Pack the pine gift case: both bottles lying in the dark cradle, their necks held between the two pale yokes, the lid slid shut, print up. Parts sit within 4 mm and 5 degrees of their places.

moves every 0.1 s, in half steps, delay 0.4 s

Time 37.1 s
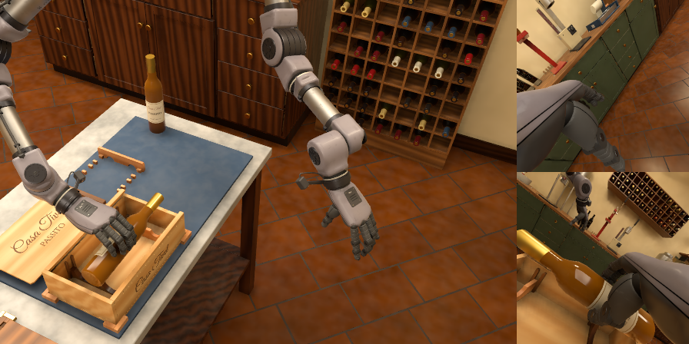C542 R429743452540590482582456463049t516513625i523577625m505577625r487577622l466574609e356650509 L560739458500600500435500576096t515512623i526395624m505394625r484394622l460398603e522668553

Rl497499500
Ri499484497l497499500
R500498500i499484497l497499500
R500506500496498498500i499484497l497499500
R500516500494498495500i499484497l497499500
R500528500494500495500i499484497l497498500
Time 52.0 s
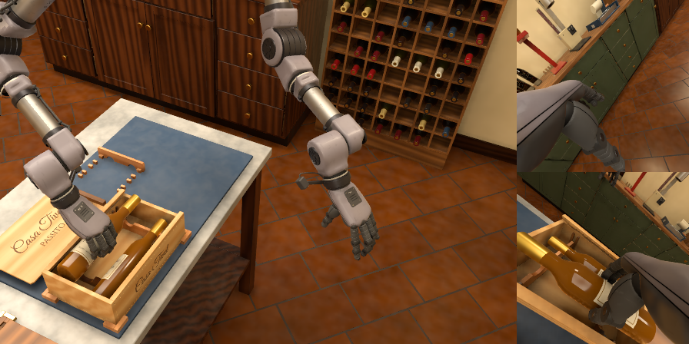C542 R413754460492600504591509460046t515515624i523575625m505576625r487576622l466574609e359657521 L560739458500600500435500576096t515512623i526395624m505394625r484394622l460398603e522668553

R498516500r500495499l499498500
R498508500i499484497l499498500
R498504498i499484497l499497500
Rt500531492l498497500
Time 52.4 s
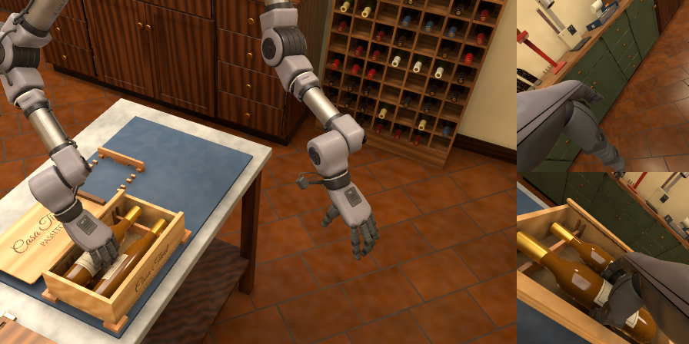C542 R412765460492600504591509461046t515515624i523575625m505576626r487576622l466574609e365663523 L560739458500600500435500576096t515512623i526395624m505394625r484394622l460398603e522668553

Rl498498500
R498500500l498498500
Rl498498500
R498504500t500516498i500492499m500495499r500498500l499499500
